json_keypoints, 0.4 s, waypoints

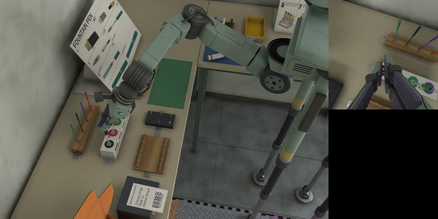R 712 411 946, 43 26 -86, 53 -85 0, 3. Camera 273 958 1865, 24 -58 -78, -93 -38 0
{"arm": {"points": [661.2, 379.7, 1049.6, 706.3, 421.3, 945.9, 718.6, 401.4, 945.9]}}

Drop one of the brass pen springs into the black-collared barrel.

{"arm": {"points": [660.9, 380.3, 1049.8, 702.5, 428.0, 946.1, 722.4, 395.1, 946.1]}}
